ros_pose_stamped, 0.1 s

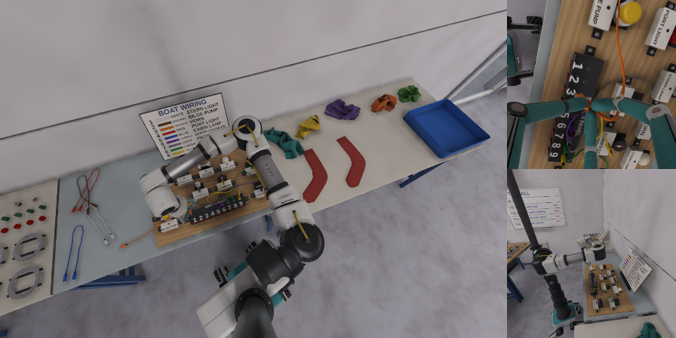R 425 41 195, 19 -10 -98, 86 -47 21, 6, tips 0 -12 200, 6 3 199, -9 4 199. Base. Camera 33 -42 1104, 38 -27 -89, -59 -81 0
pose: {position: {x: 0.4250, y: 0.0409, z: 0.1954}, orientation: {x: 0.856, y: 0.507, z: 0.056, w: 0.090}}
gripper: {position: 0.0063}
thumb: {thumb_x: 0.0000, thumb_y: -0.0123, thumb_z: 0.1998}
index: {index_x: 0.0060, index_y: 0.0029, index_z: 0.1987}
middle: {middle_x: -0.0088, middle_y: 0.0041, middle_z: 0.1989}
base: {forward: 0.0000, left: 0.0000, turn_left: 0.000}

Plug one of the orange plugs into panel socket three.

pose: {position: {x: 0.4249, y: 0.0238, z: 0.1744}, orientation: {x: 0.851, y: 0.499, z: 0.087, w: 0.142}}
gripper: {position: 0.0000}
thumb: {thumb_x: 0.0000, thumb_y: -0.0121, thumb_z: 0.1998}
index: {index_x: -0.0011, index_y: 0.0021, index_z: 0.1964}
middle: {middle_x: -0.0022, middle_y: 0.0026, middle_z: 0.1965}
